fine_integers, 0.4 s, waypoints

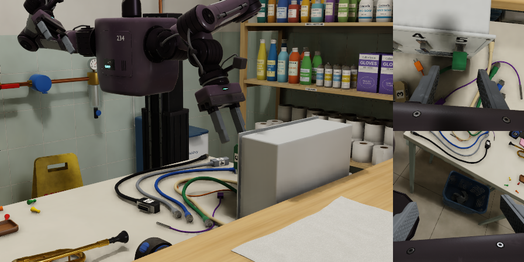R 299 -89 368, 8 76 -65, 88 25 40, 110. L 378 683 180, 7 46 -88, 99 -14 1, 50. Camera 1239 1286 428, -75 -62 -22, -64 77 0
29900,-8869,36809,-13669,-21642,-10628,11000,37798,68278,17955,-20982,-18208,-5301,4994

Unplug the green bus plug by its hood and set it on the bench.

29920,-8777,36813,-13665,-21645,-10641,11000,38065,70178,13691,-20903,-18286,-5215,4440
